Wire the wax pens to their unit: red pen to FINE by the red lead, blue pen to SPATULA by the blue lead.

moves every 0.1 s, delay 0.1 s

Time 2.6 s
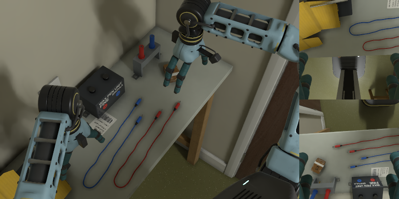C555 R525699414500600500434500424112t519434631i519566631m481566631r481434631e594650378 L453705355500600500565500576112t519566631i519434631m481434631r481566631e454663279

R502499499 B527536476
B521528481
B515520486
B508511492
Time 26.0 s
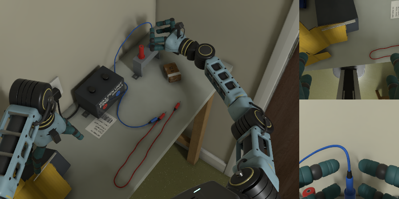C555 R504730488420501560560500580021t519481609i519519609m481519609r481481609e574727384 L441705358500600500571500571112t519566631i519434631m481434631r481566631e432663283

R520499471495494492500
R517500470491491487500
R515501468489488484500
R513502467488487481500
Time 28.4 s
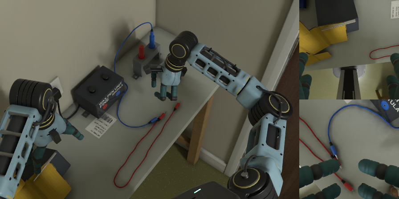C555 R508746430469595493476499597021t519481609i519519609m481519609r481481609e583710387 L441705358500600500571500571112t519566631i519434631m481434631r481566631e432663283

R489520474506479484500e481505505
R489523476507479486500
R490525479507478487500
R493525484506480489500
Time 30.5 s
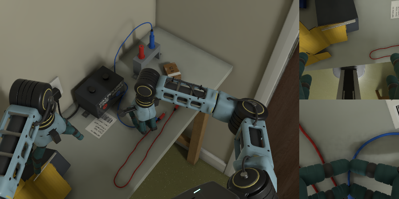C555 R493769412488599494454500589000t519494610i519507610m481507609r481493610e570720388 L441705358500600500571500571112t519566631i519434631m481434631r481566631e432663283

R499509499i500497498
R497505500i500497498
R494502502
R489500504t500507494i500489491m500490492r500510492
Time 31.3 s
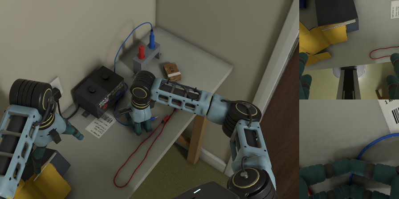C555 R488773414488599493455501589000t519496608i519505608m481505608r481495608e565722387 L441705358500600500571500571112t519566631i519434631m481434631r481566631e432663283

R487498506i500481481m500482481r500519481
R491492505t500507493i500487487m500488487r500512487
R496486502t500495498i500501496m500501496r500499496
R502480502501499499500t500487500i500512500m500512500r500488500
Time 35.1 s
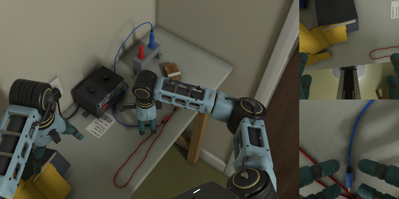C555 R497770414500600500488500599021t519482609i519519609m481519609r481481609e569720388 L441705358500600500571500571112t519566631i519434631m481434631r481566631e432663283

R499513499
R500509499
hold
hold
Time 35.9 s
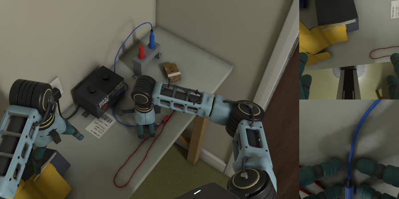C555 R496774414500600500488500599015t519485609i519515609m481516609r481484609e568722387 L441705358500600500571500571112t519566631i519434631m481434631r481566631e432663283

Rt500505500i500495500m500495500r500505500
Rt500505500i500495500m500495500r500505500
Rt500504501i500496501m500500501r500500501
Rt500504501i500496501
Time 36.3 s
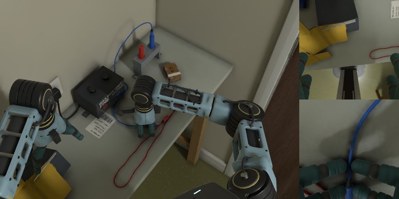C555 R496774414500600500488500599003t519490609i519510609m481512608r481489608e568722387 L441705358500600500571500571112t519566631i519434631m481434631r481566631e432663283

Rt500505500i500495500
Rt500505500i500495500m500501500r500499500
Rt500501499i500498499m500498499r500502499
Rt500502498i500496497m500495498r500505498
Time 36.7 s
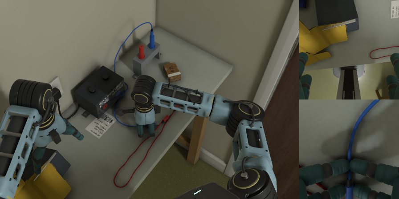C555 R496774414499600500488500599000t519493610i519508610m481513609r481488609e568722387 L441705358500600500571500571112t519566631i519434631m481434631r481566631e432663283

Rt500504496i500493495m500493496r500507496
R500502498m500493496r500507496
R500501498
R500495498
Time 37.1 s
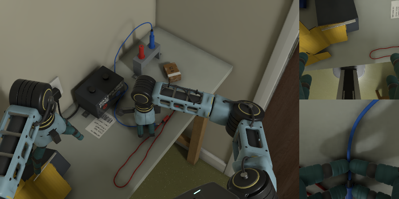C555 R496774414500600500488500599000t519493609i519507609m481511608r481490608e568722387 L441705358500600500571500571112t519566631i519434631m481434631r481566631e432663283

R500488498i500493496
R500478498
R500471498
R501476499
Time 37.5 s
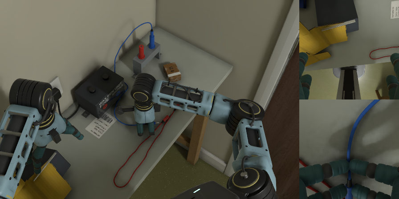C555 R496771414500600500488500599000t519493609i519507609m481511608r481490608e568721388 L441705358500600500571500571112t519566631i519434631m481434631r481566631e432663283

R500485499
hold
hold
hold
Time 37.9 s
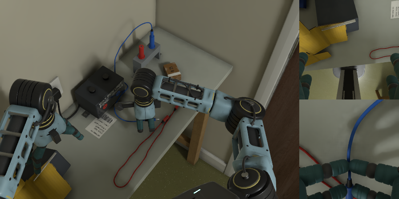C555 R496766414500600500488500599000t519493609i519507609m481511608r481490608e568719388 L441705358500600500571500571112t519566631i519434631m481434631r481566631e432663283

hold
R503497500500495500500
R506494501500489500500
R509492502500482500500
R510492503500478500500
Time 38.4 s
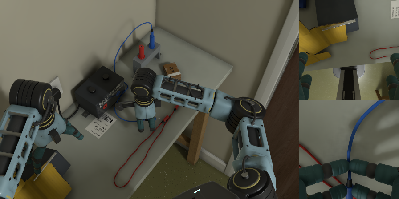C555 R497766414500600500484500599000t519493609i519507609m481511608r481490608e569719388 L441705358500600500571500571112t519566631i519434631m481434631r481566631e432663283

R510493504500475500500
R510493505500474500500
R510494505500474500500
R510494505500474500500
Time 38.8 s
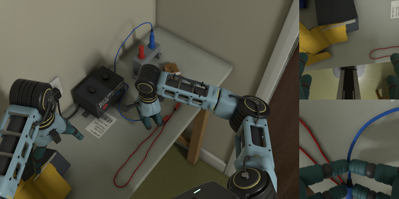C555 R499764415500600500463500593000t519493609i519507609m481511608r481490608e571717388 L441705358500600500571500571112t519566631i519434631m481434631r481566631e432663283

R511495506500474500500
R511496506500474499500
R510497507500474499500e506493500
R509498508500473500500
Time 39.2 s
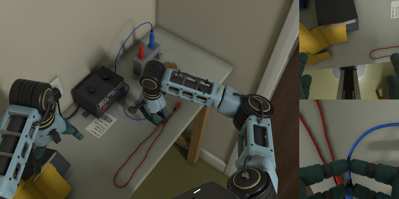C555 R503762418500600500435500576000t519493609i519507609m481511608r481490608e574716388 L441705358500600500571500571112t519566631i519434631m481434631r481566631e432663283

R507499509500473500500
R504500509501473500500
R499502509501474500500
R495503508501474500500
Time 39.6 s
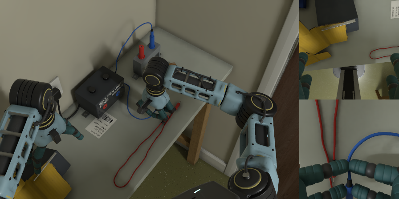C555 R505762420500600499418500557000t519493609i519507609m481511608r481490608e575714388 L441705358500600500571500571112t519566631i519434631m481434631r481566631e432663283

R492504506500474500500
R491504505500474500500
R490503504500474500500
R489502504501474500500
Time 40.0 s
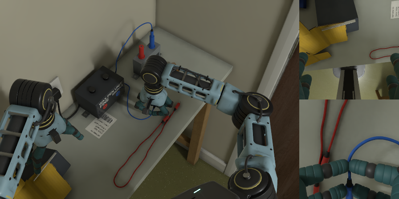C555 R504763423500600500404500528000t519493609i519507609m481511608r481490608e572714389 L441705358500600500571500571112t519566631i519434631m481434631r481566631e432663283

R489502504501474500500
R488502503501474500500
R488502503500474500500
R488502503500473500500
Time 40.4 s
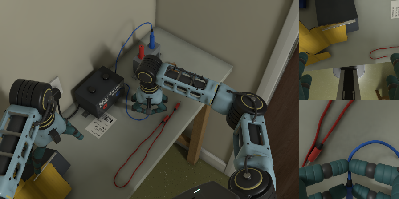C555 R501764425500600500400500503000t519493609i519507609m481511608r481490608e568715390 L441705358500600500571500571112t519566631i519434631m481434631r481566631e432663283

R488502503500473500500
R488502503500474500500
R488501503501474500500
R488501504501474500500
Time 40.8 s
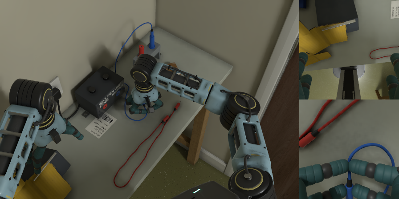C555 R496765426500600500404500471000t519493609i519507609m481511608r481490608e563715390 L441705358500600500571500571112t519566631i519434631m481434631r481566631e432663283

R489500504501474500500
R489501504500474500500
R489500505500474500500
R488500505500474500500
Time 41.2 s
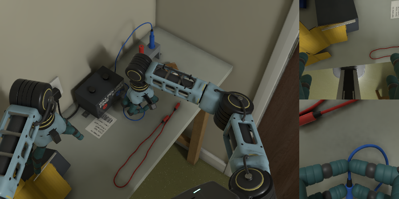C555 R493766428500600500417500445000t519493609i519507609m481511608r481490608e559715390 L441705358500600500571500571112t519566631i519434631m481434631r481566631e432663283

R488500505500476500500
R489500505501479501500
R489499505501486501500
R490499505
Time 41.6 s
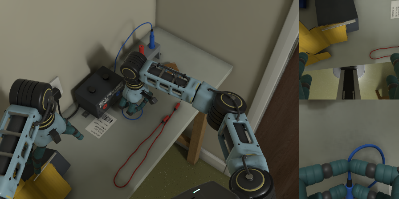C555 R489766430500600500434500425000t519493609i519507609m481511608r481490608e554715390 L441705358500600500571500571112t519566631i519434631m481434631r481566631e432663283

R493499503
hold
hold
hold
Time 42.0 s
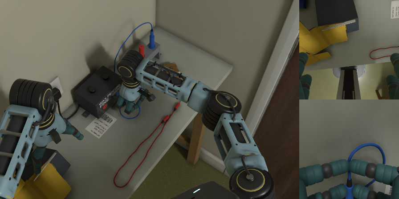C555 R486766432500600500439500420000t519493609i519507609m481511608r481490608e551715390 L441705358500600500571500571112t519566631i519434631m481434631r481566631e432663283

hold
R498500502500499500500
R495500505
R493500506
R493500505
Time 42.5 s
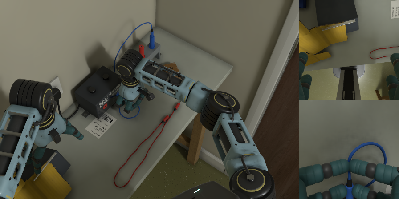C555 R486766433500600500440500420000t519493609i519507609m481511608r481490608e550714390 L441705358500600500571500571112t519566631i519434631m481434631r481566631e432663283

R494499504
R494499503
R494499503
R493499504
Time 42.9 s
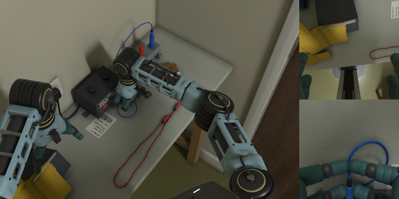C555 R483767435500600500440500420000t519493609i519507609m481511608r481490608e546714389 L441705358500600500571500571112t519566631i519434631m481434631r481566631e432663283

R493499504
R494499504
R495499502
hold
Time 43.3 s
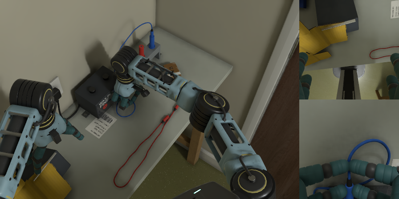C555 R481767436500600500440500420000t519493609i519507609m481511609r481490608e542713389 L441705358500600500571500571112t519566631i519434631m481434631r481566631e432663283

hold
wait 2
Rt500501498i500498497m500497497r500503497
Rt500495500i500504500m500502500r500498500
Rt500491500i500509500m500505500r500495500
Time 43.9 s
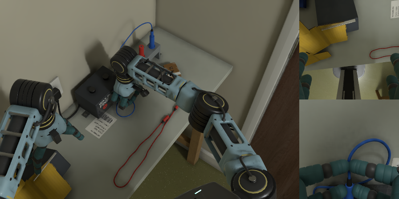C555 R481767437500600500440500420000t519493609i519507609m481511608r481490608e541713389 L441705358500600500571500571112t519566631i519434631m481434631r481566631e432663283

Rt500491501i500509501m500505501r500494501
Rr500495501
Rt500498500r500498500
Ri500501500r500499500
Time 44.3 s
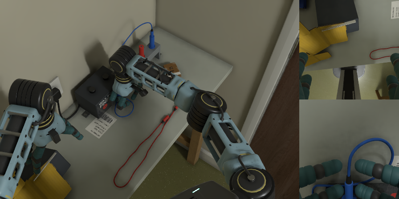C555 R480767437500600500440500420015t519484609i519515609m481515609r481484609e541713389 L440705358500600500571500571112t519566631i519434631m481434631r481566631e432663283

hold
R502501497
R502502497t500505500i500495500m500495500r500505500
R502502497
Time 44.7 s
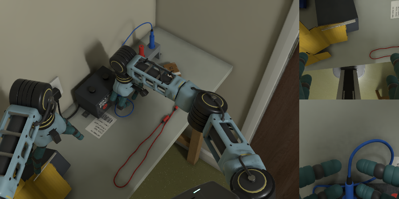C555 R481767437500600500440500420016t519484609i519516609m481516609r481484609e541713389 L441705358500600500571500571112t519566631i519434631m481434631r481566631e432663283

R502501497t500505500i500495500m500495500r500505500
Rt500505500i500495500m500495500r500505500
Rt500505500i500495500m500500499r500499500
Rt500505500i500495500m500500499r500499500
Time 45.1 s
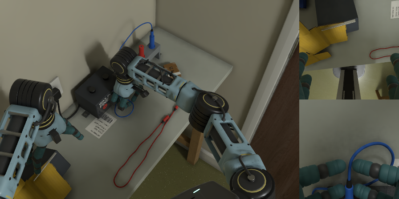C555 R481768436500600500440500420005t519490609i519511609m481512610r481488609e542713389 L441705358500600500571500571112t519566631i519434631m481434631r481566631e432663283

Rt500505500i500495499
Rt500501499i500498499r500501499
Rt500506495i500490492m500490494r500510494
Rt500511489i500482484m500483486r500518486
Rt500515486i500478478m500479480r500521480
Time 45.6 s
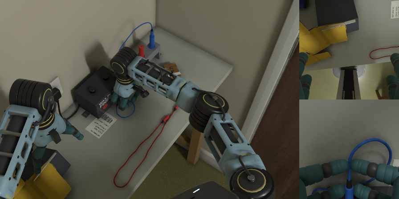C555 R481768436500600500440500420000t519493610i519509610m481512609r481488609e542713389 L441705358500600500571500571112t519566631i519434631m481434631r481566631e432663283

Rt500514487r500520481
Rt500512489i500482482m500480481
Rr500519482
R499498499
R497499501
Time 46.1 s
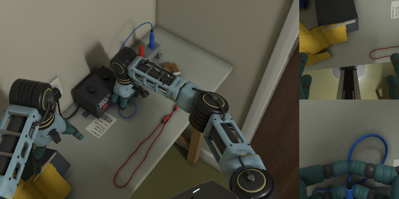C555 R481768436500600500440500420000t519495607i519505607m481510608r481490608e542713389 L441705358500600500571500571112t519566631i519434631m481434631r481566631e432663283

R495499502
R493499504
R491499505
R491500505
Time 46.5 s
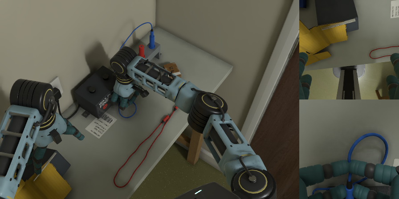C555 R481768437500600500440500420000t519495607i519505607m481510608r481490608e540713388 L441705358500600500571500571112t519566631i519434631m481434631r481566631e432663283

hold
hold
hold
hold
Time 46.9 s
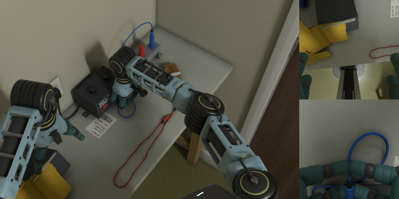C555 R480768437500600500440500420000t519495607i519505607m481510608r481490608e537712387 L442705357500600500571500571112t519566631i519434631m481434631r481566631e433663283

hold
R498499500
R501499498t500512490i500483483
R502499498t500506494i500489489m500486487r500513488
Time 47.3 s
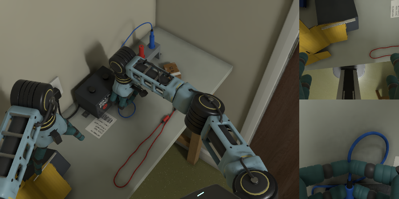C555 R480768437499600501440500420000t519495607i519505607m481510608r481490608e538713388 L441705357500600500571500571112t519566631i519434631m481434631r481566631e433663283

R501499498499501499500t500496499i500502497m500497496r500502496
Rt500488501i500512501m500507500r500492500
Rt500487502i500514502m500508501r500491501
Rt500489502i500513502m500508501r500491502
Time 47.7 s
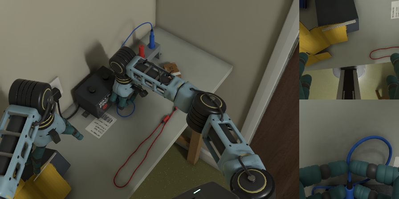C555 R480768437500600500440500420003t519490607i519509607m481512608r481488607e540713388 L441705358500600500571500571112t519566631i519434631m481434631r481566631e432663283

Rt500496501i500506501m500504501r500495501
Rr500499501
R501498497t500501500i500499500
R503492496
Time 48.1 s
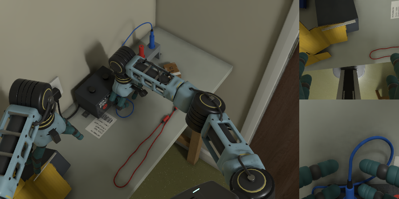C555 R480768437500600500440500420023t519481609i519520609m481519609r481481609e539713388 L441705358500600500571500571112t519566631i519434631m481434631r481566631e432663283

R505486495
R507481494500505500500e511493504
R509479493500511500500
R511479492500518500500
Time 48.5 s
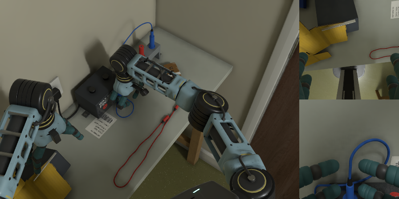C555 R481765436500600500439500421021t519481609i519519609m481519609r481481609e542712389 L441705358500600500571500571112t519566631i519434631m481434631r481566631e432663283

R512480492500522500500
R513481491500525500500
R515483490500526500500
R517485490500526500500
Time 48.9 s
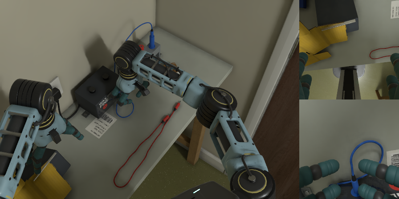C555 R485759434500600500423500436021t519481609i519519609m481519609r481481609e548711390 L441705358500600500571500571112t519566631i519434631m481434631r481566631e432663283

R518487489499526500500
R519489489499526500500
R520491489499526500500
R521494489500526500500
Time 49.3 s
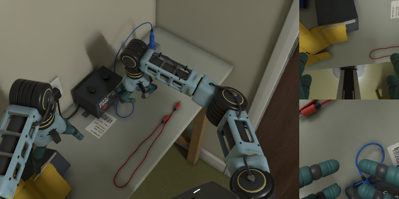C555 R490754432500600500408500460021t519481609i519519609m481519609r481481609e555711391 L441705358500600500571500571112t519566631i519434631m481434631r481566631e432663283

R521495488500526500500
R521497488500525500500
R521499488499526499500
R521500488499526499500e521498498
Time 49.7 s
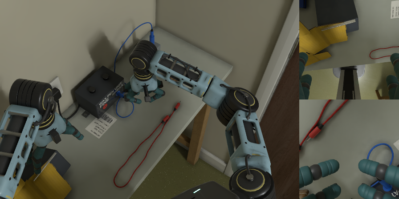C555 R497753428500600500401500488021t519481609i519519609m481519609r481481609e563712391 L441705358500600500571500571112t519566631i519434631m481434631r481566631e432663283

R521501488499526500500
R521503488500526500500
R521504488500526500500
R520506489500526500500
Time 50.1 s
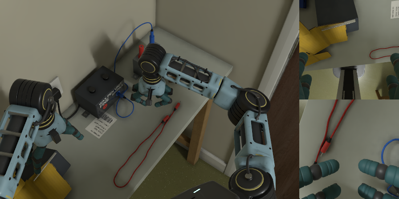C555 R503753425500600500401500516021t519481609i519519609m481519609r481481609e571711390 L441705358500600500571500571112t519566631i519434631m481434631r481566631e432663283

R520507489500525500500
R519509489500525500500
R518511490499525500500
R515514491499524500500
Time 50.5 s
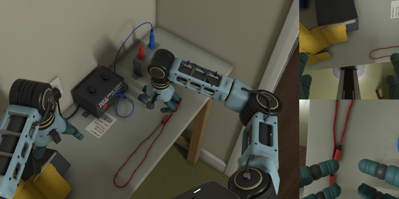C555 R510756422500600501410500543021t519481609i519519609m481519609r481481609e578711388 L441705358500600500571500571112t519566631i519434631m481434631r481566631e432663283

R512516493499521500500
R507512495500514500500
hold
hold
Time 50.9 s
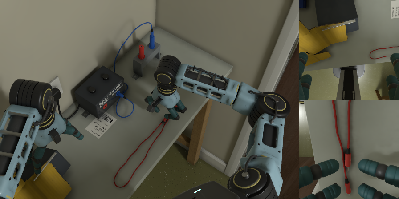C555 R514760420500600500422500563021t519481609i519519609m481519609r481481609e583711387 L441705358500600500571500571112t519566631i519434631m481434631r481566631e432663283

hold
hold
R498501496499500501500t500505500i500495500m500495500r500505500
R495503493498500502500
R493506491496500503500t500505500i500495500m500495500r500505500
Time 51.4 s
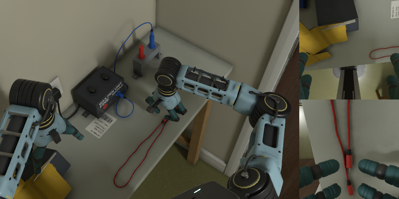C555 R514761420500600500424500565020t519482609i519518609m481518609r481482609e583711386 L441705358500600500571500571112t519566631i519434631m481434631r481566631e432663283

R493508490495500504500t500505500i500495500m500495500r500505500
R494510491494500505500t500505500i500495500m500495500r500505500
R495511493495500505500t500505500i500495500m500495500r500505500
R496512495495500504500t500505500i500495500m500495500r500505500
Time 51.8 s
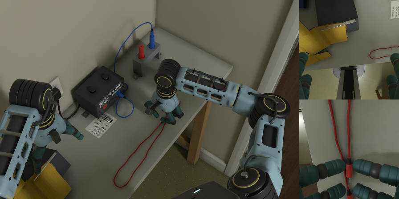C555 R512764417496600495424500565006t519489609i519511609m481512609r481488609e583712386 L441705358500600500571500571112t519566631i519434631m481434631r481566631e432663283

R497513496496500504500t500505500i500495500m500495500r500505500
R498514496t500504500i500495500m500495500r500505500
R499513497t500501499i500498499m500498499r500502499
R500511498t500502499i500497498m500497498r500503498
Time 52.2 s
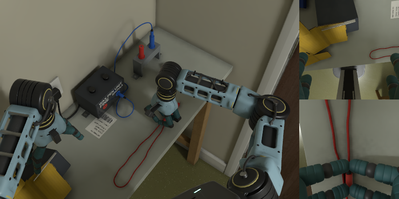C555 R511768416492599490424500565000t519494609i519507610m481507609r481493610e583713386 L441705358500600500571500571112t519566631i519434631m481434631r481566631e432663283

R500508499t500502498i500497497
R499505500500499500500r500503498
R497502501500497500500i500497498
R493501504500494500500t500502499
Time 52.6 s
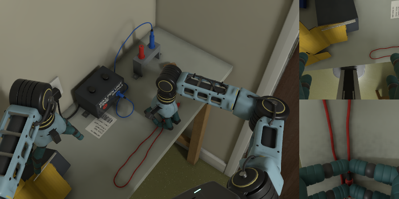C555 R510771416491599490424500565000t519494609i519507609m481507609r481494609e583714386 L441705358500600500571500571112t519566631i519434631m481434631r481566631e432663283

R489501507500492500500
R486501510500490500500
R486500510500490500500t500501499r500502499
R487499509500491500500i500498498m500498498r500502499
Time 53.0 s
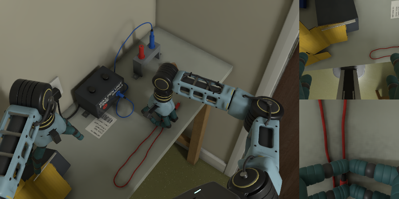C555 R508771417492599489420500560000t519494609i519507609m481507609r481494608e579716387 L441705358500600500571500571112t519566631i519434631m481434631r481566631e432663283

R490498506500492500500r500501499
R493494504t500497499i500502499m500502499r500498499
R497490502501497500500t500491500i500508500m500508500r500491500
R499486501502499500500t500487500i500512500m500512500r500487500
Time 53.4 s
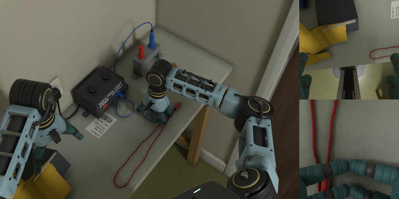C555 R504771421493599487414501551000t519493609i519507609m481507609r481493609e574717388 L441705358500600500571500571112t519566631i519434631m481434631r481566631e432663283

R501484500503500499500
R502483501505500497500
R503484502506500496500
R504485504506500496500t500501500r500500501
